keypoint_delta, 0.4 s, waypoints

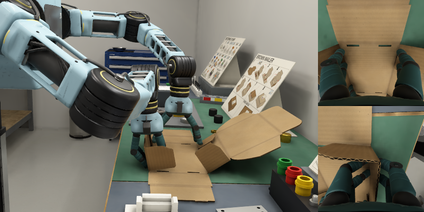R -13 342 849, 8 100 0, -100 8 -4, 0, tips 19 -6 129, 19 6 130, -19 5 130, -19 -7 128. L 68 329 1003, -2 100 -4, 100 2 0, 112, tips 19 64 131, 19 -66 131, -19 -67 131, -19 71 129. Base. Camera 357, 1 22 98, 100 -4 0

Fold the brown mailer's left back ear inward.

R501501500499500501499500501t500523486i500461463m500465471r500532476 L494484525494491499539506499t500489501i500513501m500512501r500484503 B500500500
